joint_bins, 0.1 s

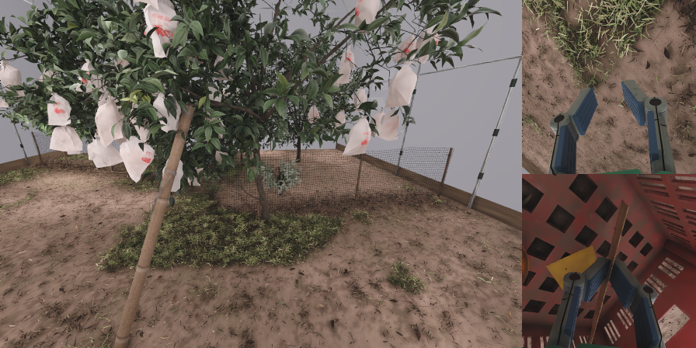R joints 48 17 1 45 0 22 113, 382 -522 98, 39 -26 -88, 74 -48 47, 2. L joints 31 89 84 120 7 53 41, 229 581 371, 30 36 -88, -56 -69 -47, 30. Torso joints 24. Base. Head 0 18. Camera 134 1 1072, 95 0 -31, 0 -100 0

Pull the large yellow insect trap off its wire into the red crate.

128 129 130 128 125 129 130 57 128 128 128 128 128 128 128 66 128 128 128 128 128 128
